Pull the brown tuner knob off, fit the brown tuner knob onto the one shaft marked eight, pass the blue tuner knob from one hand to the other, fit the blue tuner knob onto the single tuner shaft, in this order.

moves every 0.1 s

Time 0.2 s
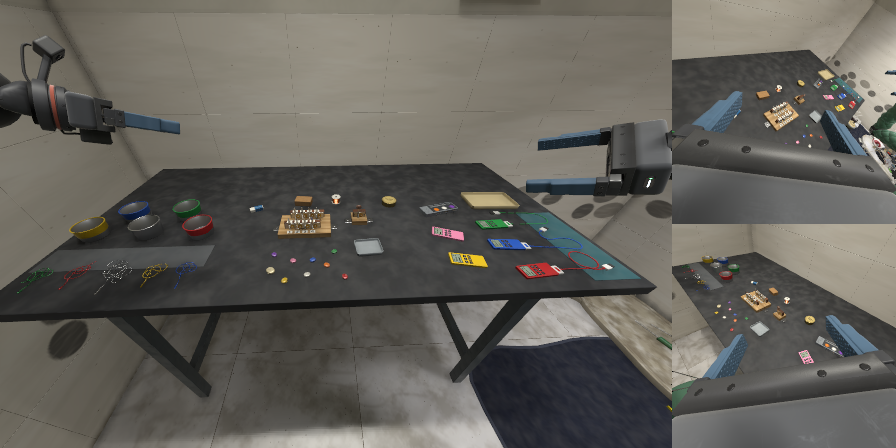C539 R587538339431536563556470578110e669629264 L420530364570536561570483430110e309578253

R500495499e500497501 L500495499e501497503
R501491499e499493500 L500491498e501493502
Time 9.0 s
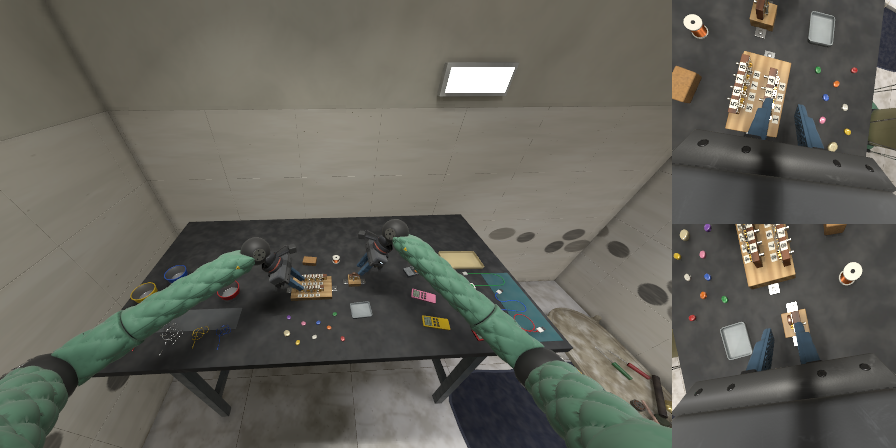C539 R525669390450586498496500600030e627652294 L472669374559581503505500400032e348635285

R497502500
R494506501
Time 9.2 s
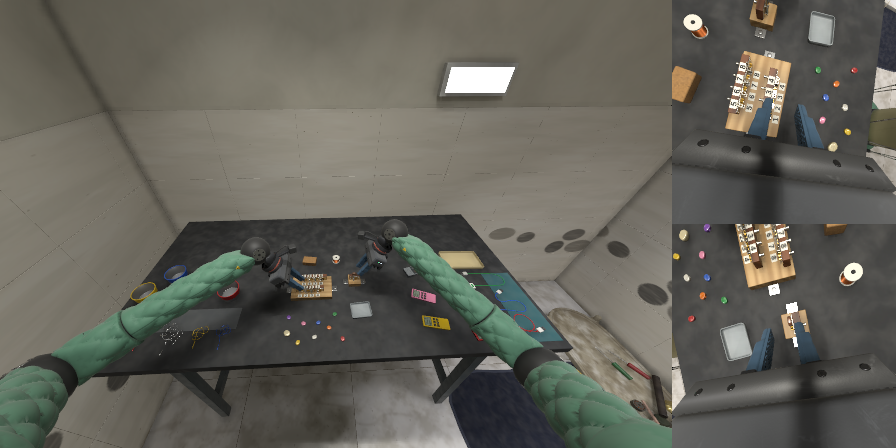C539 R524669391450586498496500600030e626653294 L472669374559581503505500400032e348635285

R492510502501500499496
R491512503
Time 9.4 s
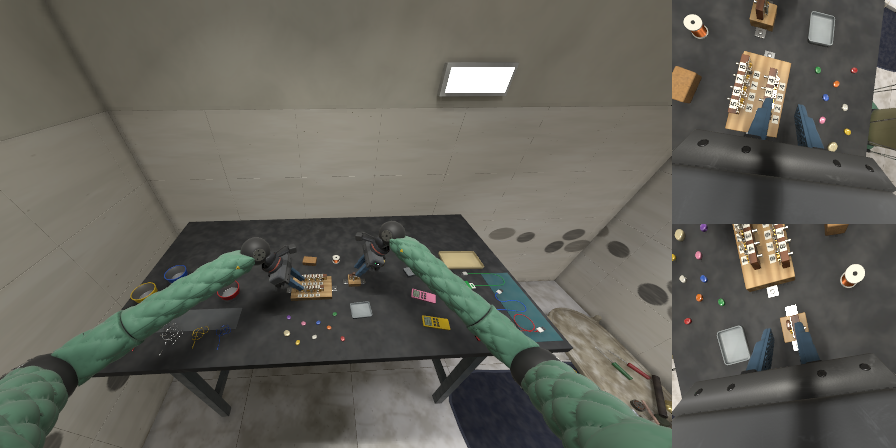C539 R523672391450587498496500600030e625653295 L472669374559581503505500400032e348635285

R492512503500500500493
R495511501
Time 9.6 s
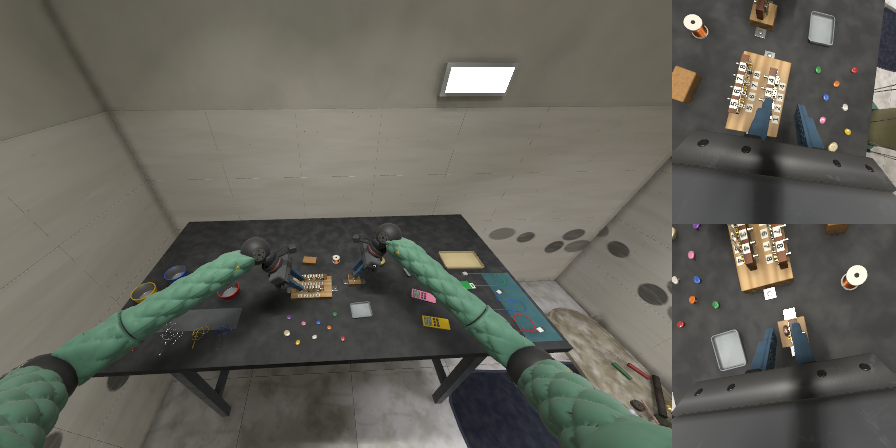C539 R520675392450587498496500600023e623654295 L472669374559581503505500400032e348635285

R498508499
R500505499
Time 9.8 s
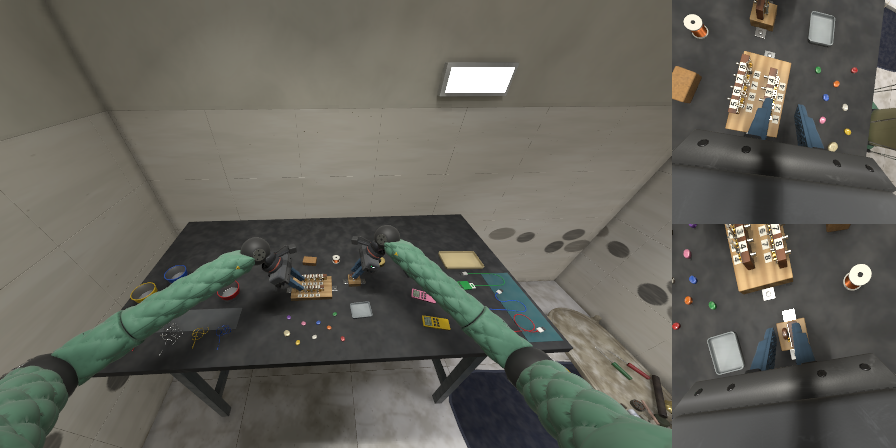C539 R520677392450587498496500600023e623654295 L472669374559581503505500400032e348635284

R501502499
R501500499
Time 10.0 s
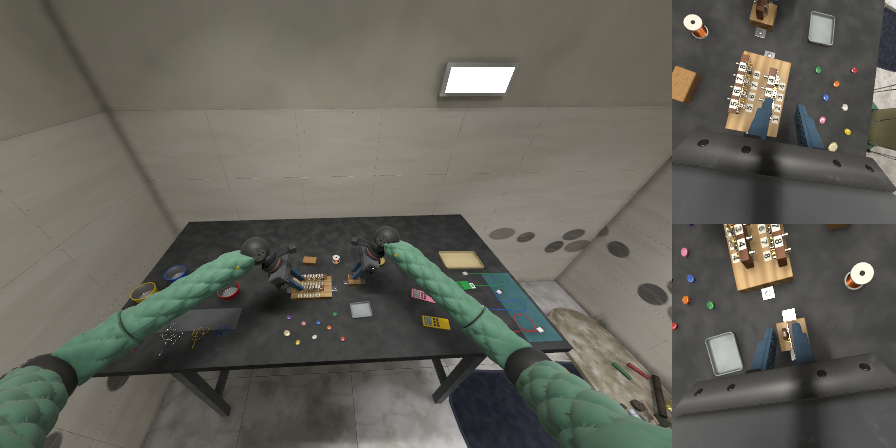C539 R519678392450587498496500600023e622655295 L472669374559581503505500400032e348635285

R501499499500500500477
hold
